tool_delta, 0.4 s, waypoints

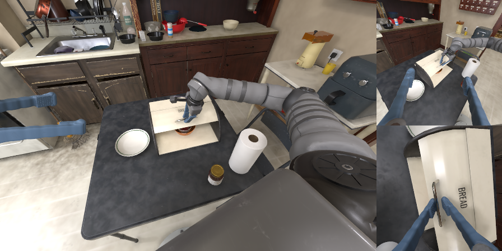R -8 530 536, -22 94 26, -25 -31 92, 12. L -278 216 237, 53 45 72, 79 5 -61, 124. Camera 1426, 0 74 67, 100 0 0

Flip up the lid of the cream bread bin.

R500592500500503501499 L500501500500500500500
